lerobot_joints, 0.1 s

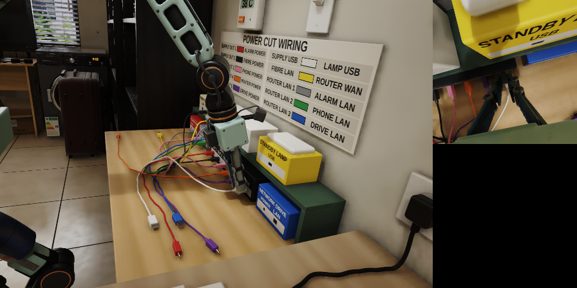R joints 6 42 -5 101 19 20 -26, 613 -85 781, 31 0 -95, 0 -100 0, 15. Torso joints 289. Camera 308 -653 1129, 36 86 -36, 93 -36 8
{"j1.pos": 5.7, "j2.pos": 42.4, "j3.pos": -5.4, "j4.pos": 100.9, "j5.pos": 19.3, "j6.pos": 20.0, "j7.pos": -26.2, "grip.pos": 11, "t1.pos": 288.8}

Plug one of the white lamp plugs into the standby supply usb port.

{"j1.pos": 5.6, "j2.pos": 42.9, "j3.pos": -5.3, "j4.pos": 100.0, "j5.pos": 19.4, "j6.pos": 19.4, "j7.pos": -26.2, "grip.pos": 0, "t1.pos": 288.8}
